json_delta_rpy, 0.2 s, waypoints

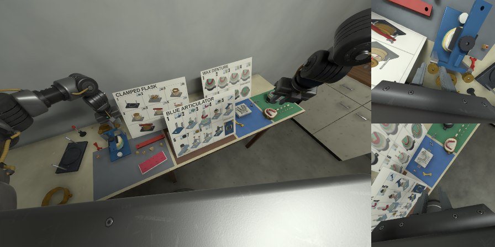R 464 -435 342, 32 -14 -94, -40 -91 0, 26. L 563 361 117, 0 0 -100, -44 90 0, 34. Base. Camera 121 -7 725, 56 -5 -83, -9 -100 0

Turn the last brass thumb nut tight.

{"right": {"rotation": {"roll": 0.4, "pitch": 0.6, "yaw": 0.0}}, "left": {"position": {"x": 0.0, "y": 0.2, "z": 0.1}, "rotation": {"roll": -0.1, "pitch": 0.0, "yaw": -0.6}, "grip": 0.19}}
